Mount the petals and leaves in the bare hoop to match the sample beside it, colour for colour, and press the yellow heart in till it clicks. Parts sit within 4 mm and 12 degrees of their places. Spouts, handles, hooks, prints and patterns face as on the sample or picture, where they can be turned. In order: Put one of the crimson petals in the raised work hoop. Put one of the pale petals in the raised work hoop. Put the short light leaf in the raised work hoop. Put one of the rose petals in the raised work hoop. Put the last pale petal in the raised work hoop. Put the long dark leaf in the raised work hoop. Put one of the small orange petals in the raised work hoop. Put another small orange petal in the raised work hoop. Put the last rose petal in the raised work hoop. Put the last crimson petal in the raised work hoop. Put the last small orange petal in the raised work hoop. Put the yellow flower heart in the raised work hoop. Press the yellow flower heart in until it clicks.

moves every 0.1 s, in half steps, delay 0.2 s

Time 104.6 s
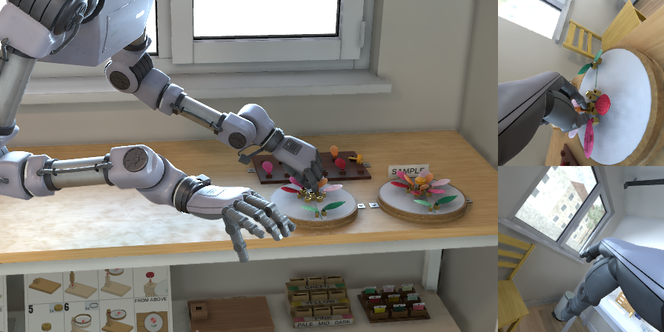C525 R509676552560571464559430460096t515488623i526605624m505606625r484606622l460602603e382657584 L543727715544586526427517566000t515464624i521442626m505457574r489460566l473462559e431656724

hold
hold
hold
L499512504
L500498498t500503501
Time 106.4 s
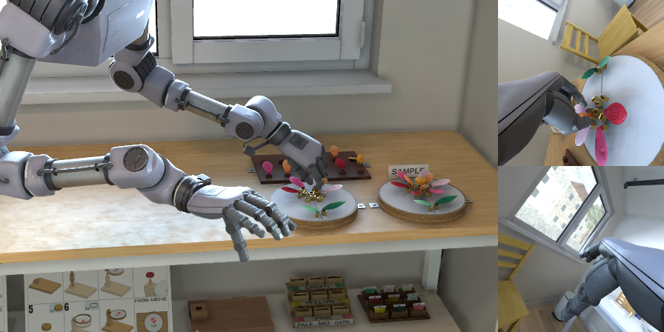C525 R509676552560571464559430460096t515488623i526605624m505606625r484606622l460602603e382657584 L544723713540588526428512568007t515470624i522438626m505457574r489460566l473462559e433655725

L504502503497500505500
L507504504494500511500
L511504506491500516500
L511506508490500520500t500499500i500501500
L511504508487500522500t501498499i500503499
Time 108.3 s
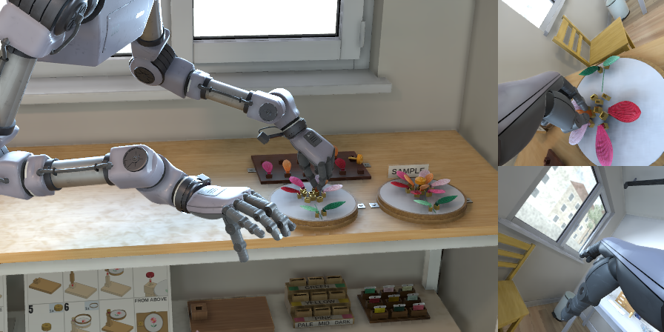C525 R509676552560571464559430460096t515488623i526605624m505606625r484606622l460602603e382657584 L547725714519597515426504567000t515464623i521445624m505457568r488459560l473461555e445653732

L502500500t500499500i500501500l500501500
L502498500t500500499i500500501m500500499r500500499l500500499
L502494500t500501500i500499500
L502490500
L502484502498500502500t500501500i500498500
L504484503495498507500t500503500i500497500
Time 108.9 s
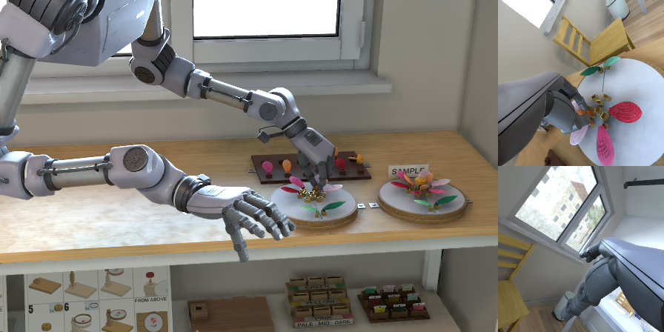C525 R509676552560571464559430460096t515488623i526605624m505606625r484606622l460602603e382657584 L547724714519597515426504567001t516466623i521444625m505457568r488459560l473461554e445653732

L507486505492498511500t500507500i501491500m500500503r500501502l500501502
L513488509489500512500t500508501i501490501m500500505r500501504l500501504
L512492511489500514500i501492501m500500505r500501505l500501504
L514494511489500512500m500500503l500500503
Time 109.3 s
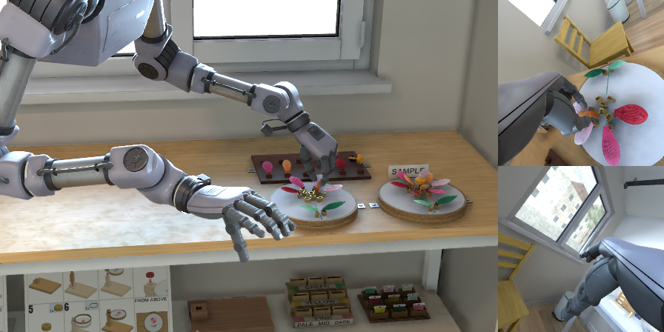C525 R509676552560571464559430460096t515488623i526605624m505606625r484606622l460602603e382657584 L548721715514598511425503566008t516471624i522438624m505457569r489459561l473462555e446651735

L511496506492500509500i500498500m500500502r500500502
L505496503495500505500
L502498502r500500501
hold
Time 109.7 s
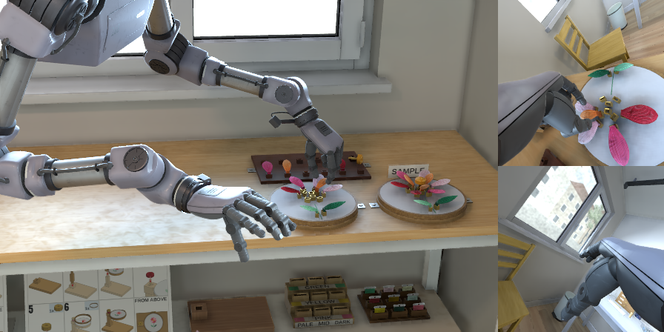C525 R509676552560571464559430460096t515488623i526605624m505606625r484606622l460602603e382657584 L550720716507600505425502566016t515475624i522432625m505457574r489460565l473462559e452649738

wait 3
L500502502
L501504504502498498500
L503508505503498495500
L502508502503498495500
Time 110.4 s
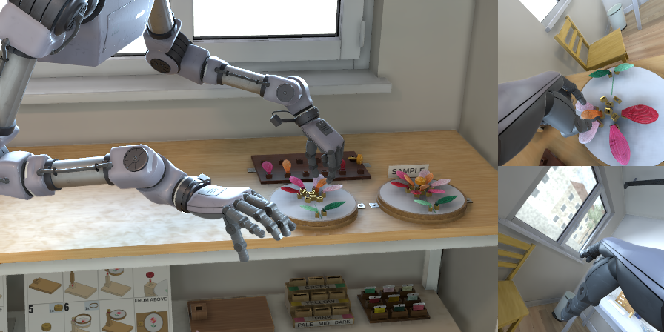C525 R509676552560571464559430460096t515488623i526605624m505606625r484606622l460602603e382657584 L550720717506600504425502566016t515475624i522432625m505457574r489460566l473462559e453648739

L500508502503498495500
L500506502503498495500t500498500i500501500
L500506500t500495500i500504500
L500504498501500496500t500495500
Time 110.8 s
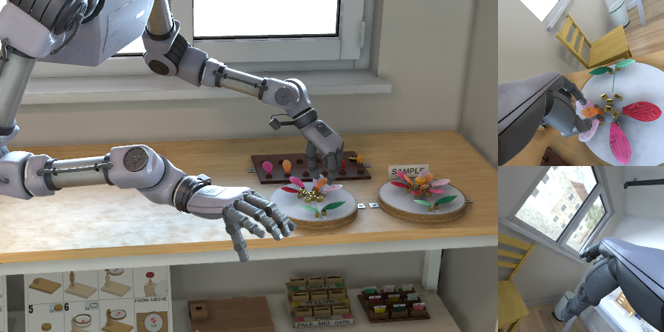C525 R509676552560571464559430460096t515488623i526605624m505606625r484606622l460602603e382657584 L551722718510599507424503565016t515475624i522432625m505457574r489460566l473462559e452649737

Lt500495500i500504500
Lt500496500i500504500
L500500500t500501500i500504500
Lt500496499i500503499
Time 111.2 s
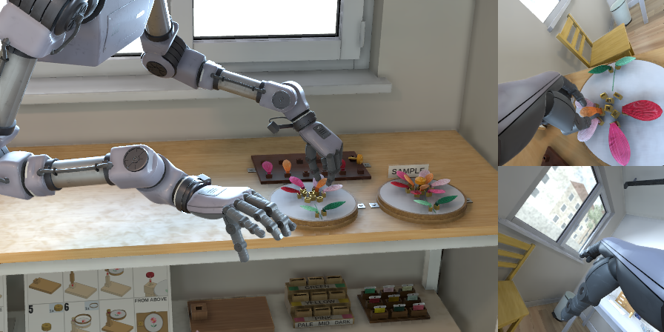C525 R509676552560571464559430460096t515488623i526605624m505606625r484606622l460602603e382657584 L551723718512599508424504565009t515471625i522435625m505457574r489460566l473462559e451650737

Lt501488497i499509497m500500498r500500498l500500498
Lt502481494i499515494m500500497r500500497
Lt503481494i499516494m500500497r500500497l500500497
Lt503482494i499517494m500500497r500500497
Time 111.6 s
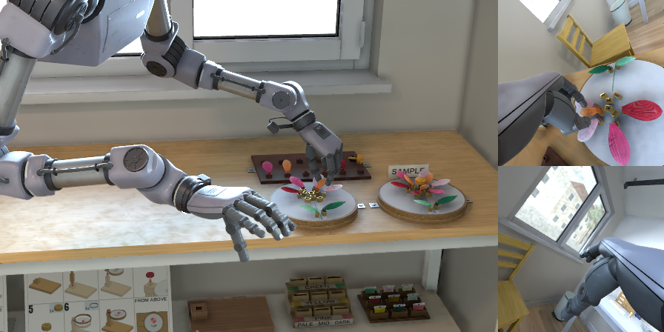C525 R509676552560571464559430460096t515488623i526605624m505606625r484606622l460602603e382657584 L551723718512599507424504565007t515469624i522437625m505457573r489460566l473462559e451650737

Lt503485495i499514495m500500497r500500497l500500498
L496500499504502491500t502491498i499508498m500500497r500500497l500500498
L493500496508504481500t502494499i500504499m500500497r500500497l500500498
L489502494513504476500i500503499m500499498r500499498l500499499
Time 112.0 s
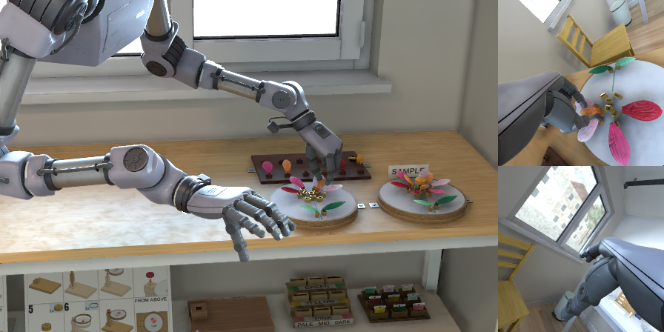C525 R509676552560571464559430460096t515488623i526605624m505606625r484606622l460602603e382657584 L551722718512599507424505565004t514467624i522439625m505457569r489460561l473462556e451650737

L487502491517502477500t501493498i499507498
L488504489514500480500t501492498i499508498r500499501
L491506492511500488500t501491498i499510497m500500501
L495510497505500493500t503490497i499512495
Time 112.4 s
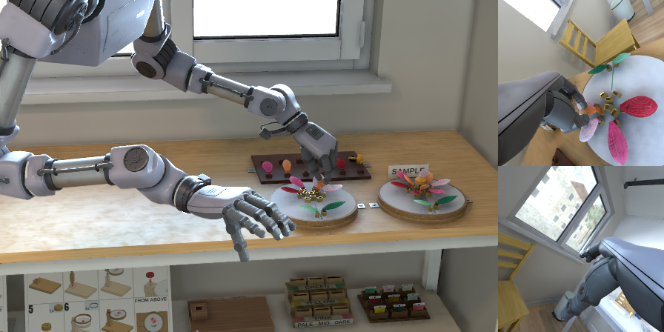C525 R509676552560571464559430459096t515488623i526605624m505606625r484606622l460602603e382657584 L550722717526595515427510567003t514466624i522440625m505456566r488459558l473461554e444651735

L495512497503500495500t504489497i499514495
L493512496503498496500t504488496i499515494
L493514496502498498500t505486496i499516494m500500499
L492516498502500500500
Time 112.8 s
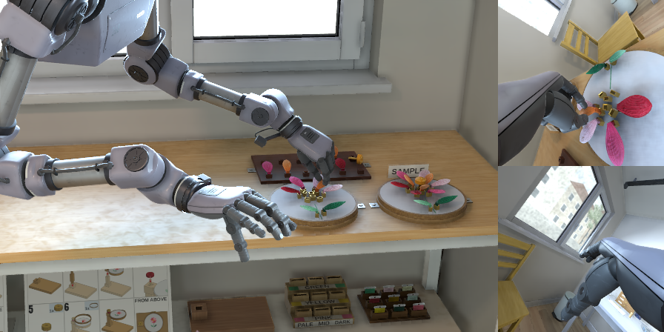C525 R509676552560571464559430459096t515488623i526605624m505606625r484606622l460602603e382657584 L549722716534592519428512568001t513465624i522440625m505456567r488459560l473461554e441653732

L492516498t506484495i498518493r500500499l500500499
Lt507483494i499519492m500500499
Lt507482493i498520491r500499498l500499499
Lt507481493m500500499l500499499
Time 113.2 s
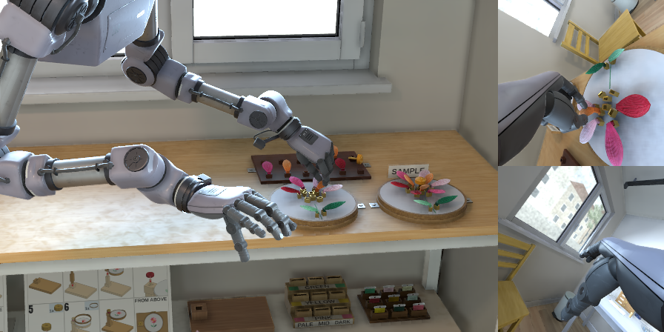C525 R509676552560571464559430459096t515488623i526605624m505606625r484606622l460602603e382657584 L549723716536591521428513568001t512465624i522441625m505456566r488459559l473461553e440654730

Lt507480493i498521491m500500499
Lt508479492i498522489m500500498r500500499
hold
Lt508478491i498524488m500499499l500500499
hold
L494514499t507483494i499518492r500499499
L498510500t502495499i499506498m500501500r500499500
L500504500t500501500i500499500r500500501l500500501
L500500500t500501500r500501501
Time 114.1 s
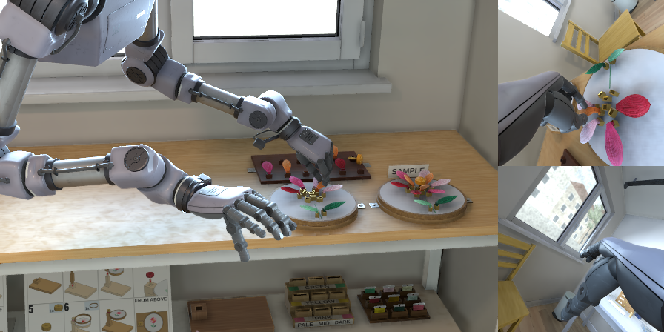C525 R509676552560571464559430459096t515488623i526605624m505606625r484606622l460602603e382657584 L549723716535591521428512568001t512464623i522441625m505455564r488457557l472460551e440654730

L500496500i500499500
L500494500t500501500i500498500
L500494500t500503500i500496500
Lt501508500i500493500m500500503r500501502l500501502
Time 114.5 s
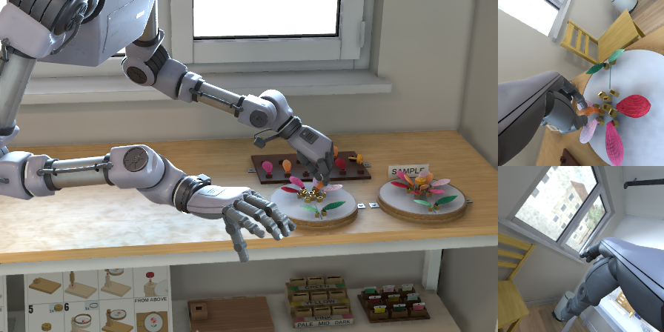C525 R509676552560571464559430460096t515488623i526605624m505606625r484606622l460602603e382657584 L549722716534592521428512568003t511466623i522440625m505456564r488458557l472460552e440653731

Lt503509501i501493501m500500506r500501505l500501504
Lm500501507r500501506l500501505
Li500498500m500500506r500501505l500501504
Lt501502500m500500504r500501504l500501503
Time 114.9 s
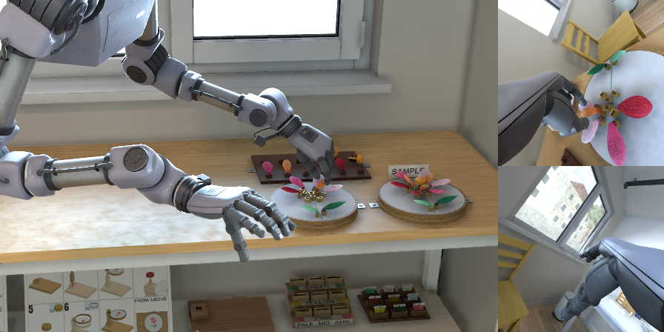C525 R509676552560571464559430460096t515488623i526605624m505606625r484606622l460602603e382657584 L549721716534592521428512568013t512472624i522433625m505456567r488459560l473461554e440653731

Lt501501500m500500503
hold
hold
L499500496500498500500
L498500491498494500500t500498500i500501500
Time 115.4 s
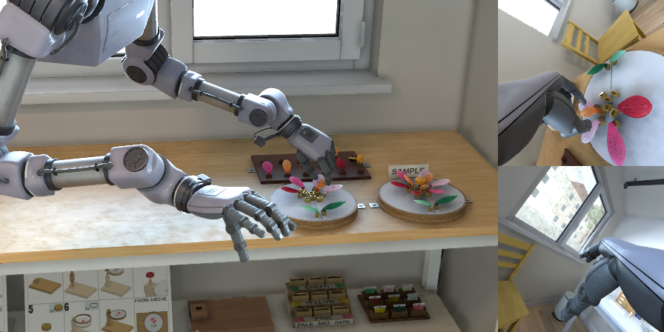C525 R509676552560571464559430460096t515488623i526605624m505606625r484606622l460602603e382657584 L549721716534592521428512568017t515476624i522431625m505457574r489460566l473462559e440653731

L494504489498492502500t500495500i499504500
L490506490497490505500
L489508492497488505500t500496500i500504500
L491512492497488505500t500496500i500504500
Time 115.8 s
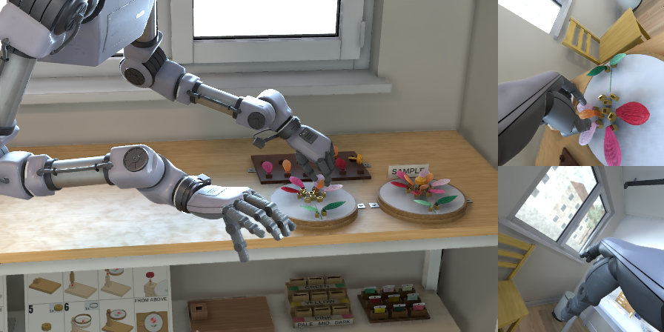C525 R509676552560571464559430460096t515488623i526605624m505606625r484606622l460602603e382657584 L548722715533592521425512565013t515473624i522434625m505457574r489460566l473462559e439654730

L495514497497490504500t500496500i500504500
L498512500497494504500i500503499
L502512502t501489497i499512496m500500498r500500498l500500499
L502512502t500501500i500499500m500500501r500500501l500500501
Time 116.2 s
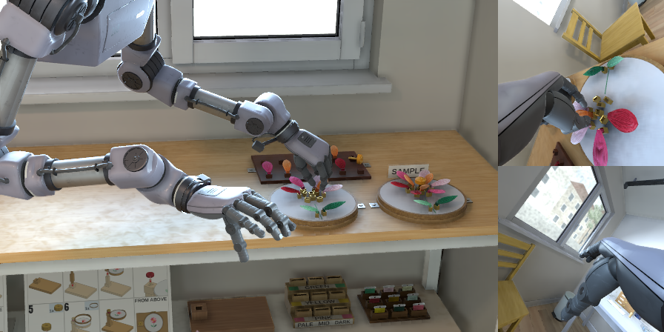C525 R509676552560571464559430460096t515488623i526605624m505606625r484606622l460602603e382657584 L546724714528594521420511559006t515468624i522438625m505457574r489460566l473462559e438656726

L502508502t501493498i500505499m500500499r500500499l500500499
L502504500t501488496i499510496m500500497r500500497l500500497
Lr500500497l500500497
L502500500i499509497m500500497r500500497l500500498
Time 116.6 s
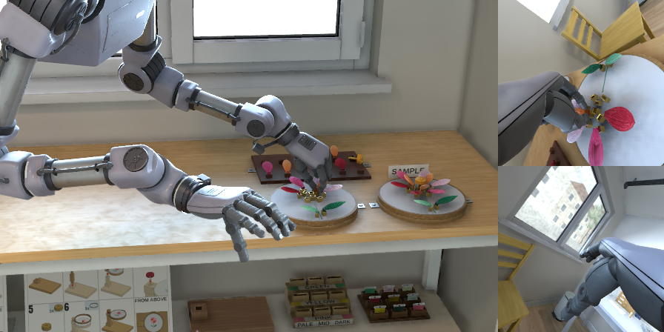C525 R509676552560571464559430460096t515488623i526605624m505606625r484606622l460602603e382657584 L546726714527594521419510558000t515464623i521443624m505457573r489460565l473462558e439656725

Lt502486495i499510496m500500497r500500497l500500498
Lt504478491i499518491m500500497l500500498
Lt504477490i499520490m500500497r500499497l500500498
Lt504476490i498520490m500500497r500499497l500499498
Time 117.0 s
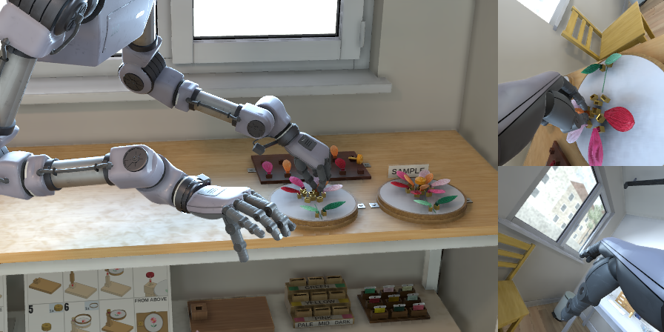C525 R509676552560571464559430460096t515488623i526605624m505606625r484606622l460602603e382657584 L546726714527594521419510558000t514463623i521445624m505457569r489460561l473462555e439656725

Lm500500497l500499498
Lt504477490r500499498l500499498
Lt505477490i499518491m500499498
hold
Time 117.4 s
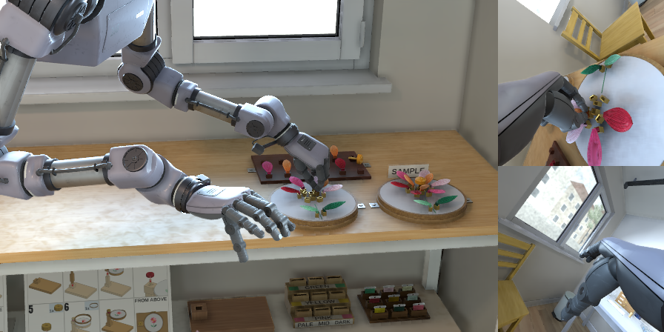C525 R509676552560571464559430460096t515488623i526605624m505606625r484606622l460602603e382657584 L546726713527594521419510558000t513461623i521449622m505457565r488459557l473461552e439656725

Lm500499499r500499499l500499499
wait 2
L505504505502500498500
L505506507
L502510509
L500512508
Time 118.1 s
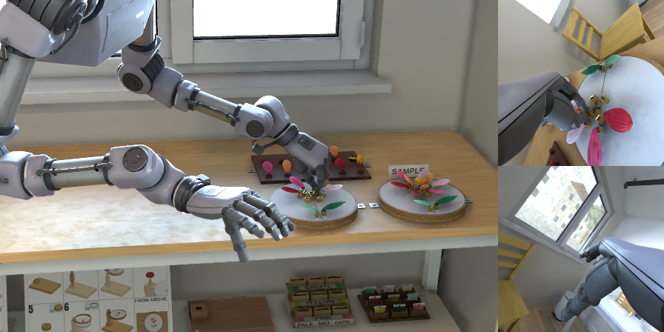C525 R509676552560571464559430460096t515488623i526605624m505606625r484606622l460602603e382657584 L546726713528594521419511558000t513462623i521450623m505455563r488457556l472460551e438656725

L498514508
L501514506
L503514505
L505514503
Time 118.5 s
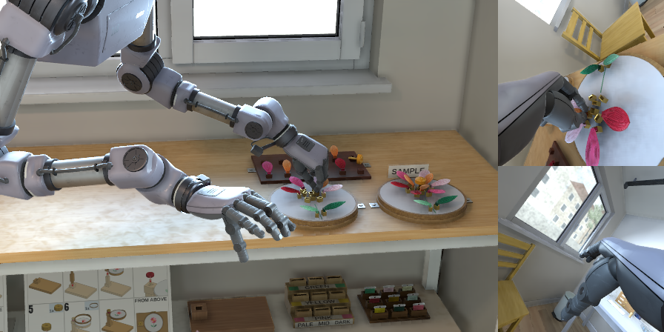C525 R509676552560571464559430460096t515488623i526605624m505606625r484606622l460602603e382657584 L546727713528594521420511558000t512460622i521449623m505455563r488457556l472460551e438656725

L505516505
L503516507
L503516507
hold
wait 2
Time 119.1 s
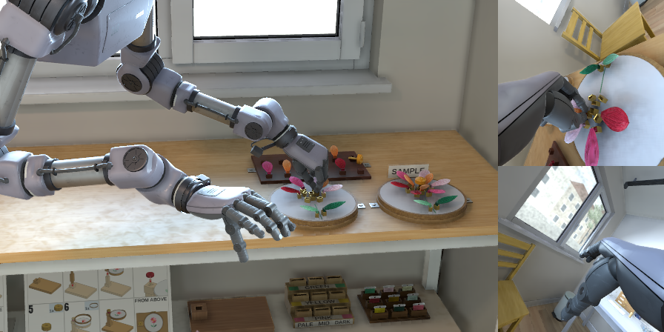C525 R509676552560571464559430460096t515488623i526605624m505606625r484606622l460602603e382657584 L546727713528594521420511558000t511461623i521450623m505455563r488457556l472460551e438657724

hold
L505512505t503488496i499509496
L505508505t501500500i500499500
L507502505t500501500
L507498505t500499500
L505492505t500499500
L507488504502500500500i500498501
L509484504499502504500t501503499i501495500
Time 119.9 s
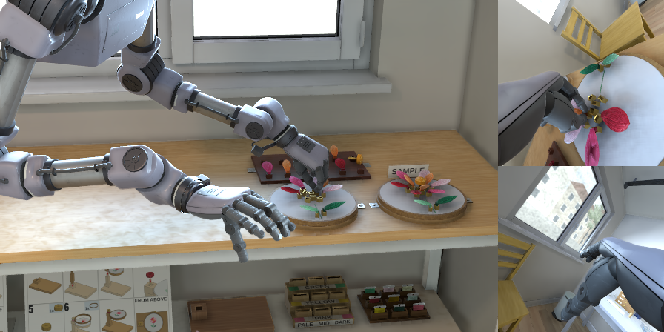C525 R509676552560571464559430460096t515488623i526605624m505606625r484606622l460602603e382657584 L546727713527594521419510558000t511463623i521450622m505455563r488457556l472460551e438657725

L511480506496504507500t502510500i501487502m500501504r500501504l500501503
L515480509493508513500t504514501i502480503m500500506r500502506l500501504
L513486507491510516500t503510501i501488502m500500506r500503507l500501505
L515488507488510518500t502504501m500500506r500501505l500501505
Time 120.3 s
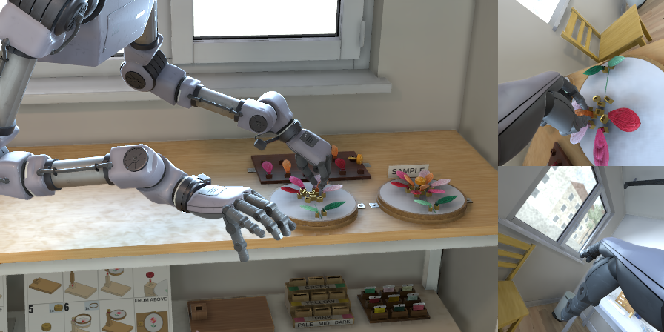C525 R509676552560571464559430460096t515488623i526605624m505606625r484606622l460602603e382657584 L547724714524595519420508560006t512469623i522440624m505456565r488458558l473461552e440656727

L516488511488510518500m500501505r500500504l500501504
L512492511491508513500l500501503
L509496506496504507500m500500502
L502500502499502504500r500500501
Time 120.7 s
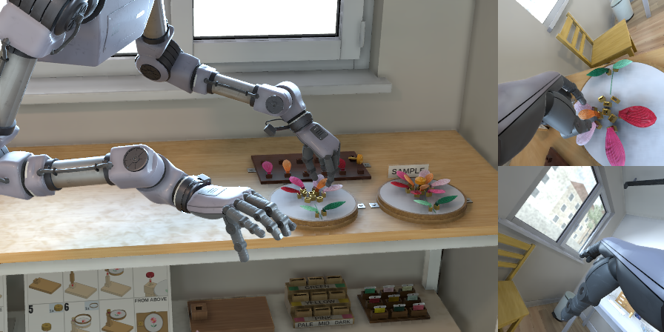C525 R509676552560571464559430460096t515488623i526605624m505606625r484606622l460602603e382657584 L550721716514598511424504565017t515476624i522431625m505457573r489460565l473462558e448652734

hold
hold
hold
hold
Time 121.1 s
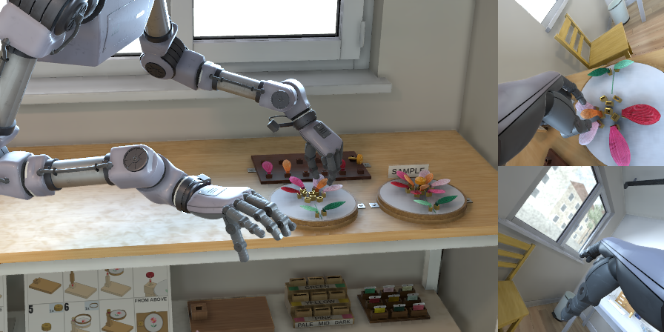C525 R509676552560571464559430460096t515488623i526605624m505606625r484606622l460602603e382657584 L550721716512599510425502566017t515476624i522431625m505456574r489460566l473463559e451651736

L502502500504500501500t500498500i500502500
L504506501507502504500t501495499i500503499m500500499
L508508500513502507500t500499500i500500501m500501500
L510508500517502505500t500499500i500500501m500501500
L508508502513502505500t500494499i499505499m500500499r500500499l500500499
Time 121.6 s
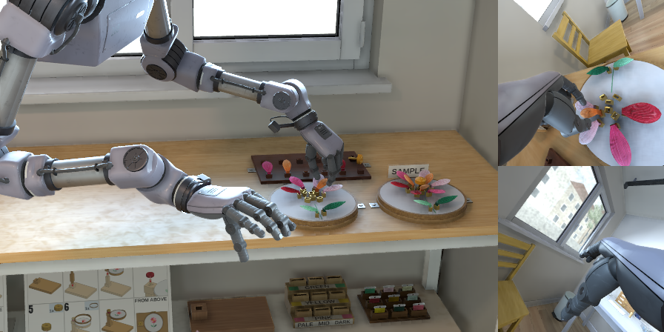C525 R509676552560571464559430460096t515488623i526605624m505606625r484606622l460602603e382657584 L551722716510599513425499567013t515473624i522434625m505456574r489460566l473463559e451651734

Lt500499501i500502500m500499500r500501500l500499500
Lt500502500i500504500r500500501
Li500503501m500500501r500500501l500500501
Lt500502500i500505500
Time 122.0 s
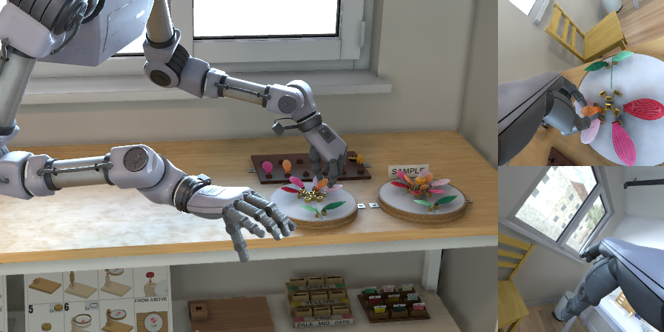C525 R509676552560571464559430460096t515488623i526605624m505606625r484606622l460602603e382657584 L552723717508598520426492567010t515472624i522435625m505456574r489460566l473462559e454654730

L498500500500500498500i499506500
L496500499499500494500i499506499
L494500501498500487500t501495499i500505498r500500499l500500499
L491498502498500481500t501488497i499509496m500500497r500500497l500500498
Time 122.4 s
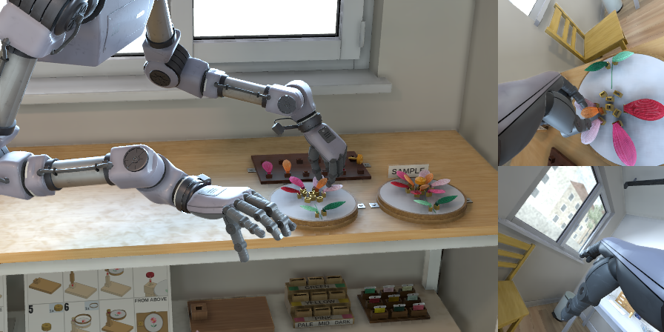C525 R509676552560571464559430460096t515488623i526605624m505606625r484606622l460602603e382657584 L552723717509598520426493567011t515475624i522441626m505457574r489460567l473462560e453654730

L487498504499500475500t502482495i499514494l500500497
L487498502497500473500i499515494m500500497r500500497
L488498500497502475500t502484496i499516494m500500497r500500497l500500498
L492498500498502481500m500500497r500500497l500500498
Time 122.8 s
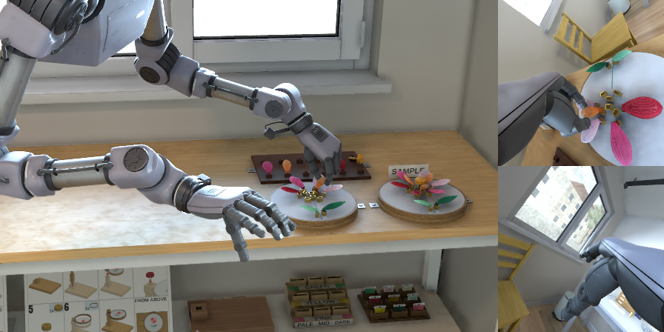C525 R509676552560571464559430460096t515488623i526605624m505606625r484606622l460602603e382657584 L551722717522596519426504567007t514472624i521442625m505457572r489460564l473462557e447653732

L494500501500500490500m500500497r500500497l500500498
L498500502501500496500t503487497i499514495m500500497r500500497l500500498
L498500500500500498500t503493499i499509497m500500497l500499498
Lt503494499i500507497m500500497r500499498l500499498
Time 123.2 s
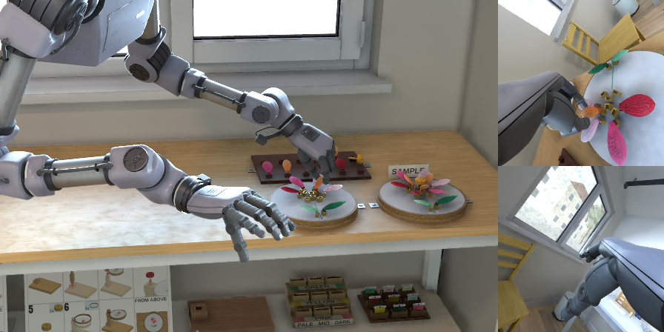C525 R509676552560571464559430460096t515488623i526605624m505606625r484606622l460602603e382657584 L550722717533593518427513567007t514471624i521442625m505456568r489460560l473462555e442652733

Lm500500497l500499498
L500502500m500499498r500499499
Lr500499499l500499499
hold
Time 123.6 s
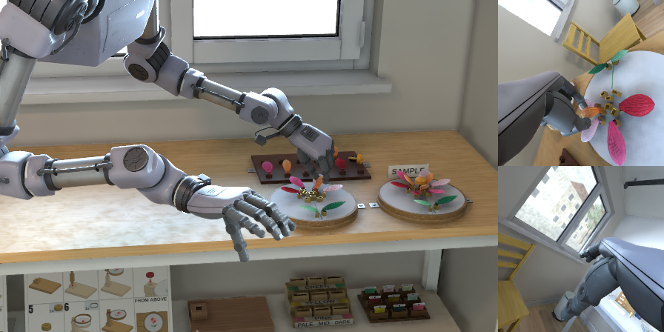C525 R509676552560571464559430460096t515488623i526605624m505606625r484606622l460602603e382657584 L549722717534592518427514567009t515473624i521442625m505456564r488459558l473461552e441652733

hold
L501504496502500502500
L503506495505500505500
L502508492t501491498r500499500
L500508492t502489498i499510497r500499499l500499499
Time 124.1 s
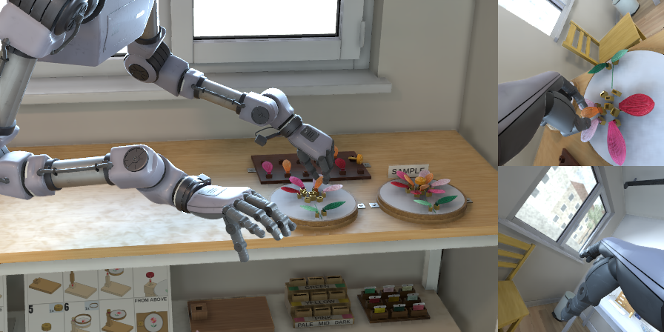C525 R509676552560571464559430459096t515488623i526605624m505606625r484606622l460602603e382657584 L550722717533593518427513568009t515473624i521442625m505456563r488458557l472460552e441652733

L494508499t503488497i499511496
L491508502t505486496i499513495m500499499
L494508501t506484496i499515494
L497508495t506483495i499517493
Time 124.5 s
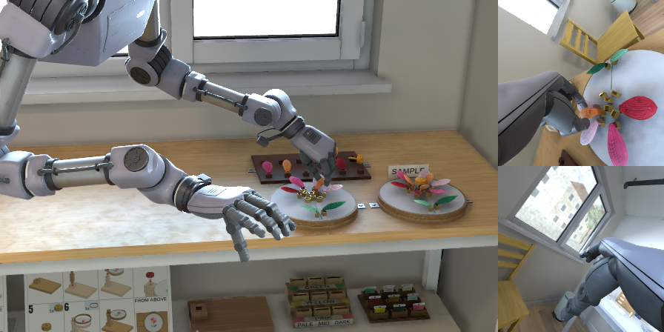C525 R509676552560571464559430459096t515488623i526605624m505606625r484606622l460602603e382657584 L550723716532593520427511568008t512472624i521442625m505456563r488457556l472460551e442654731

L497508495t505484495
L494508499
Lt506484495
hold
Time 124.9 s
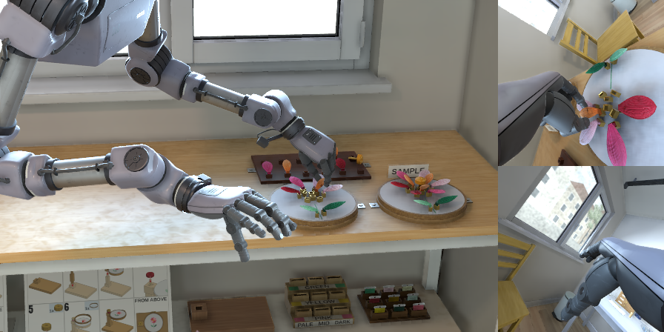C525 R509676552560571464559430459096t515488623i526605624m505606625r484606622l460602603e382657584 L550723716532593520427511568008t513471624i521442625m505455563r488457556l472459551e442654730

hold
hold
hold
L494504499t503492498i499509497
Lt499500500i500501500
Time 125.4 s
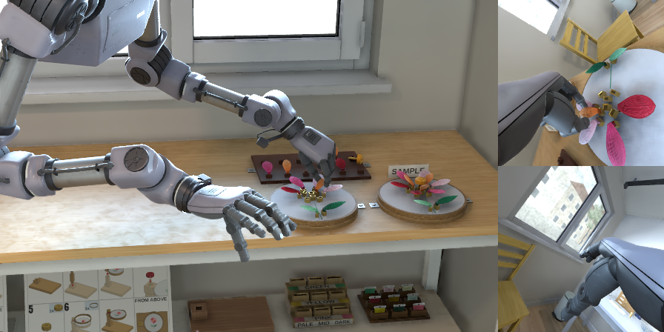C525 R509676552560571464559430459096t515488623i526605624m505606625r484606622l460602603e382657584 L550723716532593520427511568008t513471624i521441625m505455563r488457556l472459551e442654731

L494502499t500501500i500499500
L496500499
L498490500t501501500i500500499
L500478500t501501500i500499500
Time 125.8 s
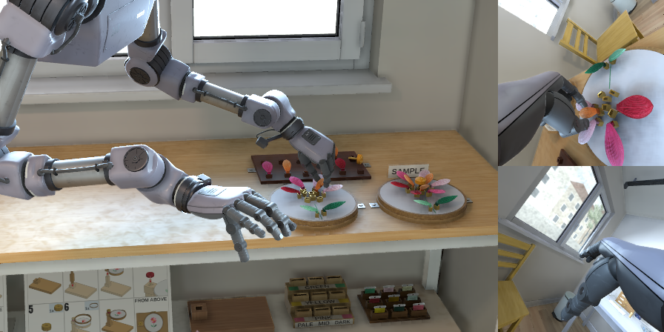C525 R509676552560571464559430460096t515488623i526605624m505606625r484606622l460602603e382657584 L550723716532593520427510568011t512473624i522439626m505455563r488457556l472459551e442654731

L500466502500498500500t501501500
L497460505500494500500t501502500i501497500m500501502r500501502l500501501
L487466522502482500500t501503500i500494500m500501505r500501505l500501504
L478480540502468498500t501502501m500500506r500503506l500501504
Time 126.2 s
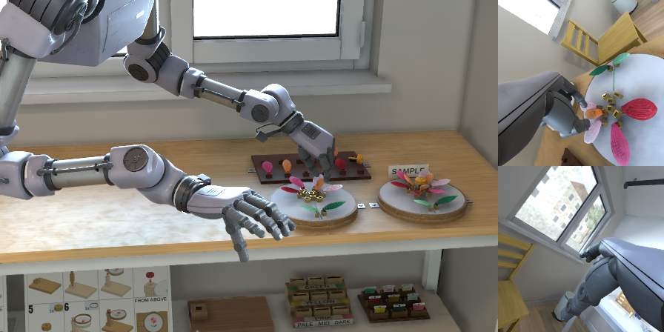C525 R509676552560571464559430460096t515488623i526605624m505606625r484606622l460602603e382657584 L549718716531593520426510567012t513474624i522438626m505455563r488457556l472460551e441652733

L471492555502454498500i500496500m500500506r500502506l500501505
L464498566502444498500t501499500m500500505r500501505l500501504
L461500572502440498500t501499500m500501505l500501504
L461502574503438496500r500500502
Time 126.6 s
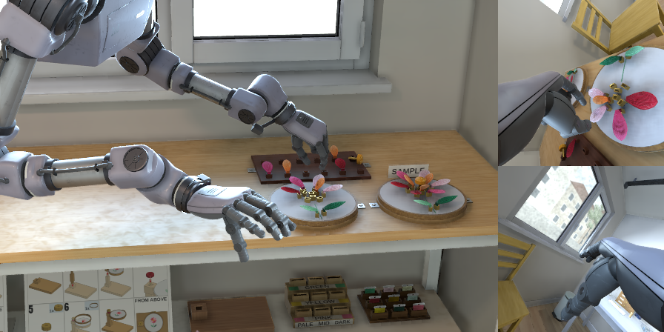C525 R509676552560571464559430460096t515488623i526605624m505606625r484606622l460602603e382657584 L544714725525593528412510547017t514476624i522433625m505455570r489460563l473461556e436649737

L461502574505438497500l500501501
L460502576504436499500
L466502571504442501500
L471506564502448500500
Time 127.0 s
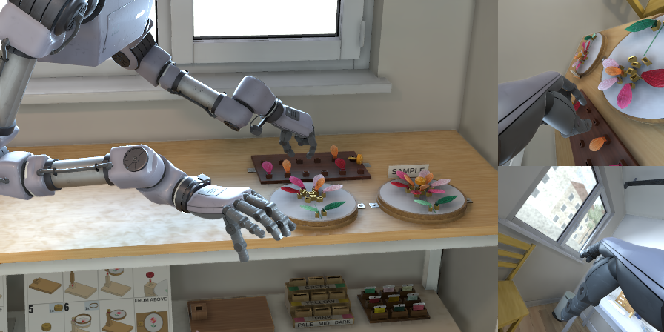C525 R509676552560571464559430460096t515488623i526605624m505606625r484606622l460602603e382657584 L536715741512592538401511506016t515475624i522432625m505456574r489460566l473462559e431646739

L477516546502460500500
L484524527502476500500
L491530513502488500500
L499528506
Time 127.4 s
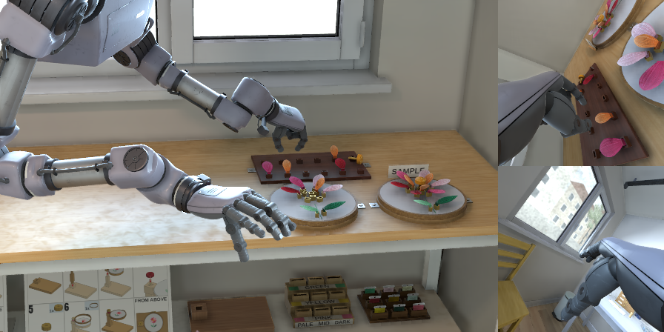C525 R509676552560571464559430459096t515488623i526605624m505606625r484606622l460602603e382657584 L530716752499591541404511474016t515475624i522432625m505456574r489460566l473463559e431645740

L500520500
L500512500
hold
L500502500
